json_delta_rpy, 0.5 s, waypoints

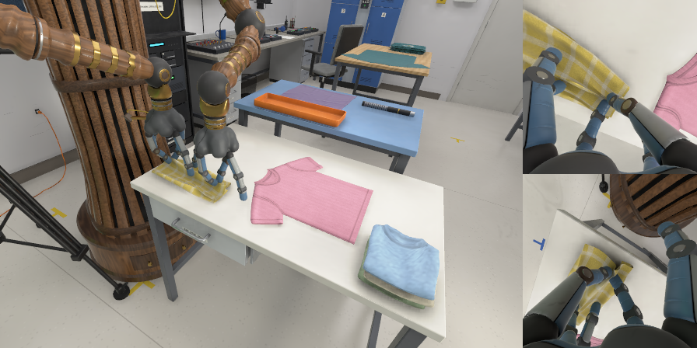R 401 52 739, 0 0 -100, -16 99 0, 0, tips 0 -8 179, 115 0 177, 0 10 179, -116 0 177. L 594 124 740, 0 0 -100, -16 99 0, 0, tips 0 5 181, 115 0 177, 0 -12 180, -115 0 177. Base. Camera 1191 -205 1231, -63 53 -57, 61 79 6

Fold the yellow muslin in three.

{"right": {"position": {"x": 3.5, "y": -10.3, "z": 33.7}, "rotation": {"roll": -0.1, "pitch": 0.1, "yaw": 0.0}, "thumb": {"thumb_x": 0.0, "thumb_y": 27.3, "thumb_z": -19.1}, "index": {"index_x": 0.7, "index_y": 0.0, "index_z": -0.2}, "middle": {"middle_x": 0.0, "middle_y": -37.8, "middle_z": -29.7}, "ring": {"ring_x": 0.4, "ring_y": 0.0, "ring_z": 0.2}}, "left": {"position": {"x": 3.2, "y": -6.4, "z": 34.2}, "rotation": {"roll": 0.0, "pitch": 0.1, "yaw": 0.0}, "thumb": {"thumb_x": 0.0, "thumb_y": -30.3, "thumb_z": -20.8}, "index": {"index_x": 0.8, "index_y": 0.0, "index_z": -0.3}, "middle": {"middle_x": 0.1, "middle_y": 40.0, "middle_z": -30.5}, "ring": {"ring_x": -0.1, "ring_y": 0.0, "ring_z": -0.1}}, "base": {"forward": 0.1, "left": 0.0, "turn_left": 0.0}}
